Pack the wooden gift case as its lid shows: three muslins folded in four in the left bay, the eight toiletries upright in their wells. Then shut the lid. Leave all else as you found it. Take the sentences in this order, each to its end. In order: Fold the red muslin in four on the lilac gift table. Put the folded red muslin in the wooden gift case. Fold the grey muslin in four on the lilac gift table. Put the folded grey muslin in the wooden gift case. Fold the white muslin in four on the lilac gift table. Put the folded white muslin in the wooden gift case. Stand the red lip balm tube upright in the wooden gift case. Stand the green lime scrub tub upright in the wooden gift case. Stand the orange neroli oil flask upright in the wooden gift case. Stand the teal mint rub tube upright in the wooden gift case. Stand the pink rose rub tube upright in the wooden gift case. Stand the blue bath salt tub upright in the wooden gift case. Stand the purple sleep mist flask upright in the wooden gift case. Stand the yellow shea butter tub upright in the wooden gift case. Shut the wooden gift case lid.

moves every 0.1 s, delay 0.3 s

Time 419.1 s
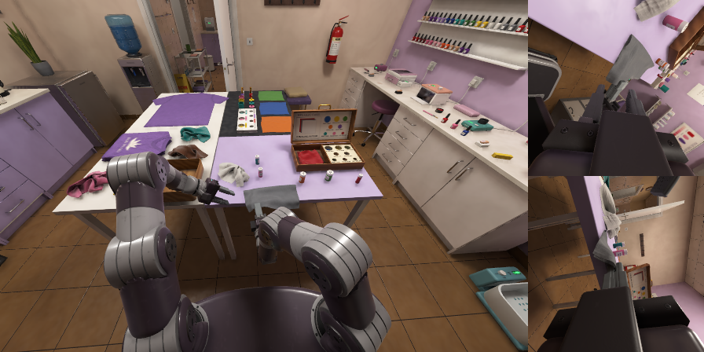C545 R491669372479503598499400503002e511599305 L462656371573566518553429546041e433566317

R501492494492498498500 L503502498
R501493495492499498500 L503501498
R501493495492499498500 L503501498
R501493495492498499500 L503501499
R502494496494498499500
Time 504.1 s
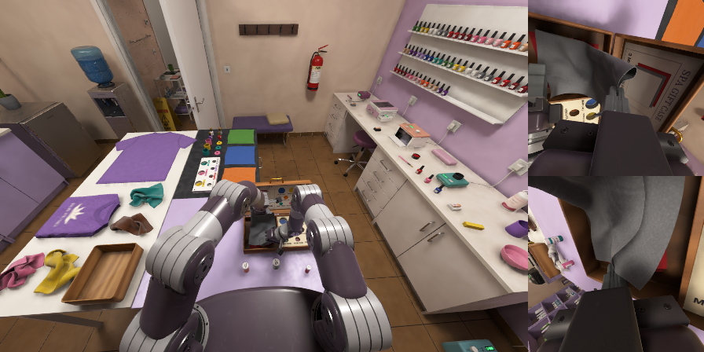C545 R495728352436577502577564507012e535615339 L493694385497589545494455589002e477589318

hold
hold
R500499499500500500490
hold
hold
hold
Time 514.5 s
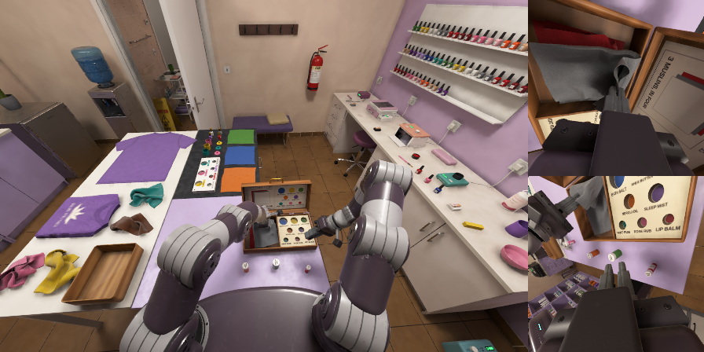C545 R549690343438579499578562506011e577579326 L498717378503592540489461591002e477611314

R507492494 L501503486e500500496
R504494496 L500501491499500499500e499502495
L499500495
hold
hold
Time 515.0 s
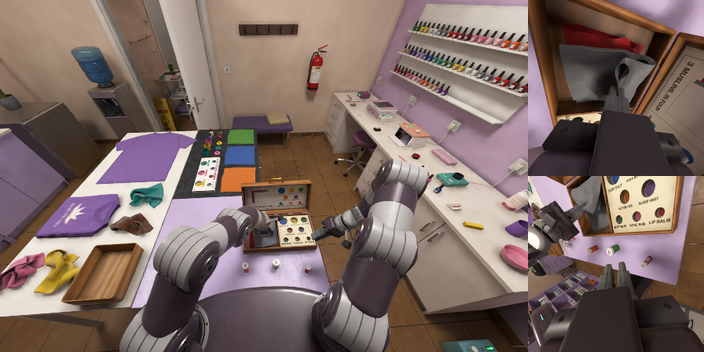C545 R554686340438579499578562506011e580575322 L499719371505593537487464593002e477611311

hold
hold
L500500497
L501500495
L501501492501499499500
L502503490
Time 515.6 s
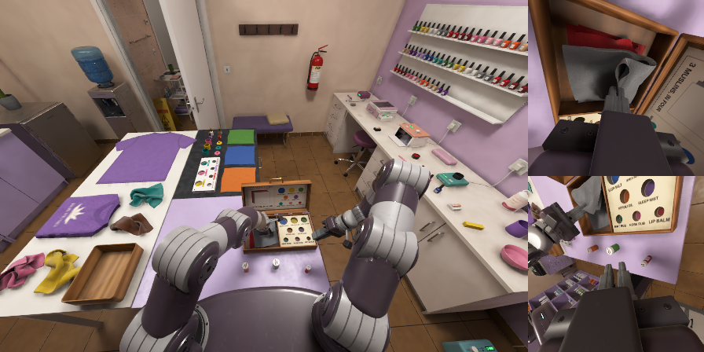C545 R554686340438579498578562506011e580575322 L499719370505593536487465593002e477611310

L502504489
L502504489500499499500
L503505489501499499500
L503505489
L502506490501500499500
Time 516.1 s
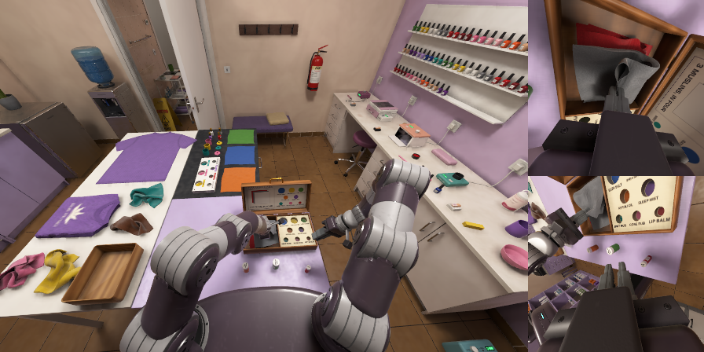C545 R554686340438579498578562506011e580575322 L500721366506593537486464592002e477613306

L502506490502499499500
L502507490
L501507491502499500500
L500505494
L500502496
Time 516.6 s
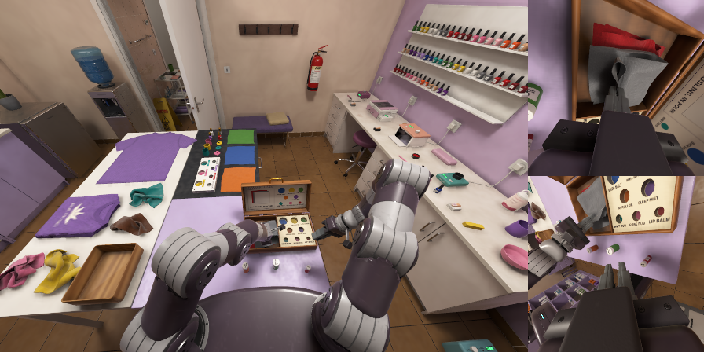C545 R554686340438579498578562506011e580575322 L502725361506592540484462591002e476618300

L500500497
hold
hold
hold
L499500499
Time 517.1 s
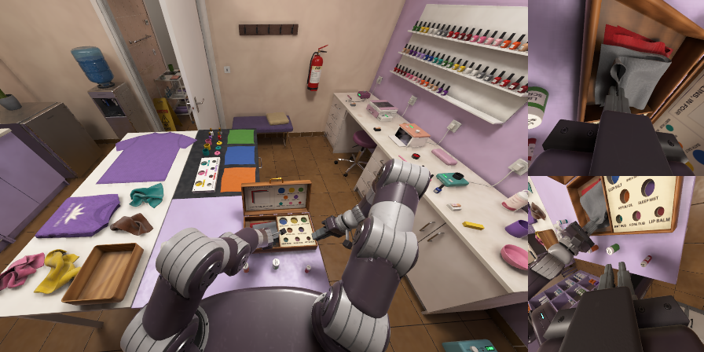C545 R554686340438579498578562506011e580575322 L503727358506591541483461590002e476621297

L498501499
L497501498499501500500
L497500497498502500507
L498499498498501500500
L498499498499501500512
L499499498
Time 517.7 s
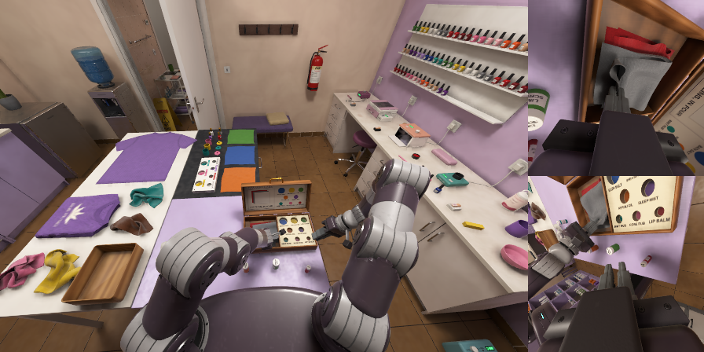C545 R554686340438579498578562506011e580575322 L502727358507592539485462591009e476620298

L500498497
L500496496499500501500
L499494495
L499490493499501501500
L499485491498502501503
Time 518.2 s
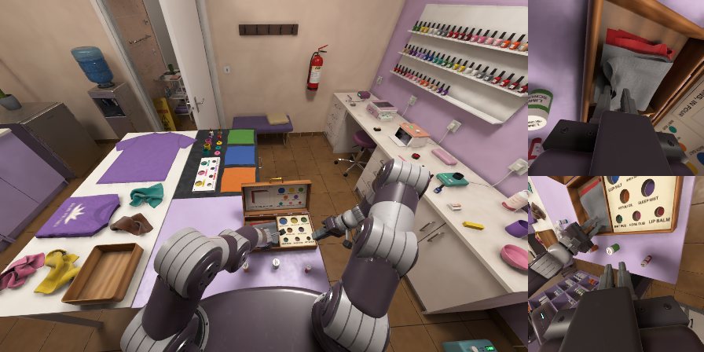C545 R554686340438579498578562506011e580575322 L502727357506593537486464592021e476618299

L498483492498502502500
L497481494498501502500
L497480495497501502500
L496479496496502503500
Re499500500 L495478496495503504500e504473509
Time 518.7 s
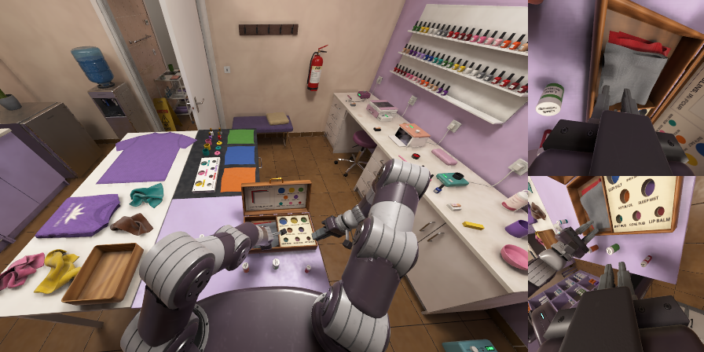C545 R554686340438579498578562506011e580575322 L502719354505594535489466593024e476610298

Re500500499 L495476497496502503500e503473508
L494475497496502503500
L494475497496502503500
L495480498497502502500
L496487498498501502500
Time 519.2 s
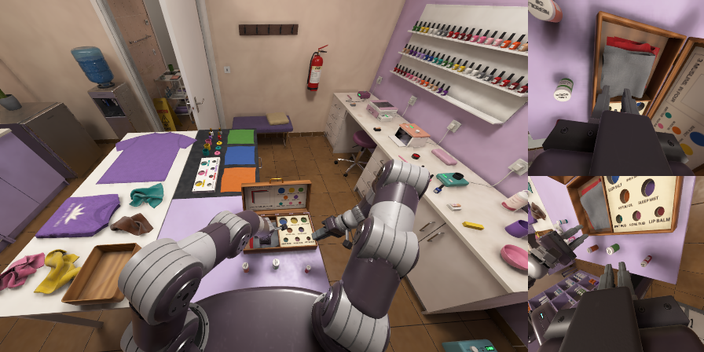C545 R554686340438579498578562506011e579576322 L499706352500596527495473596024e477596300

L498494499
L499498499
hold
hold
hold
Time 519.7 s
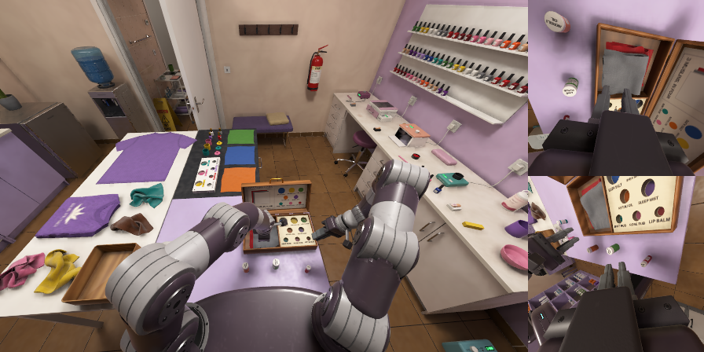C545 R554686340438579498578562506011e579576322 L498701352498597525497475597024e477590300

B500501505
B500504513
B499508523
B497511532
B496514540
B495517548
B495519556
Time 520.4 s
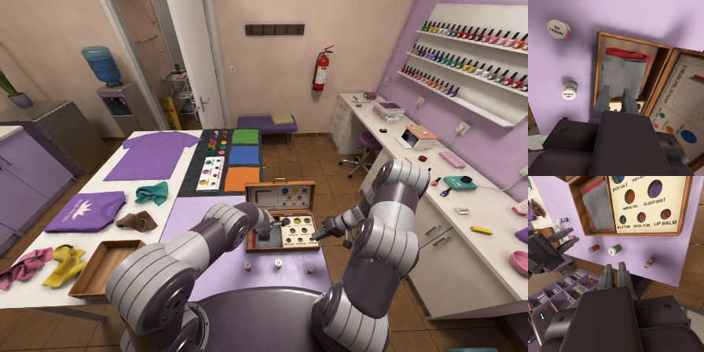C545 R553686340438578498578562506011e576575323 L497701352498597525497475597024e474590300

B494521562
B493523567
B493525572
B493526576
R499499498 B492527579
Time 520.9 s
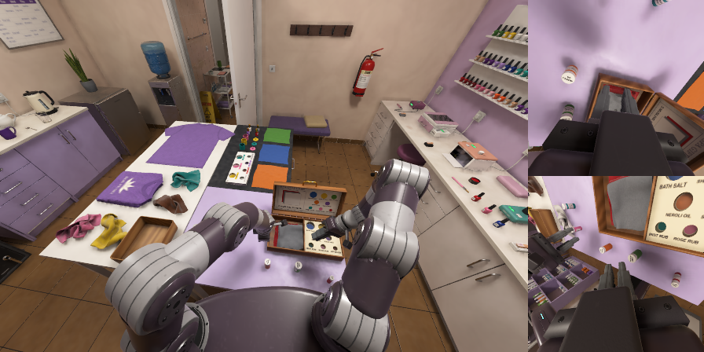C545 R554686340438579498578562506011e575575324 L498701351498597525497475597024e474590299

B492528580
R499499498500500500500 B492528580
B492527579
B492526577
B492525574
